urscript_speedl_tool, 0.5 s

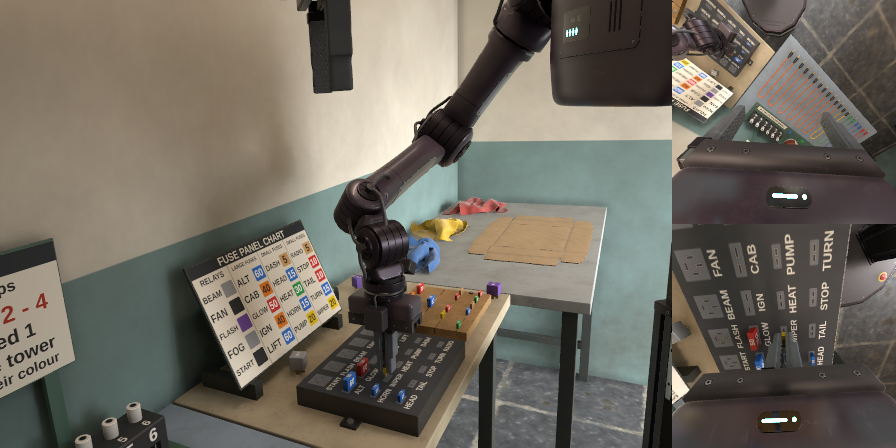R 61 434 788, 0 100 0, 88 0 -48, 4. L -4 -17 535, 0 100 0, 16 0 -99, 110. Base. Camera 498, -1 24 97, 100 5 0

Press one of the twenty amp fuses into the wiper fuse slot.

speedl(in_tool([0.003, 0.000, 0.003, 0.00, 0.00, 0.00]), a=5) # right
rq_move(255) # right
speedl(in_tool([0.000, 0.000, 0.000, 0.00, 0.00, 0.00]), a=5) # left
rq_move(0) # left
set_base([0.000, 0.000, 0.000])
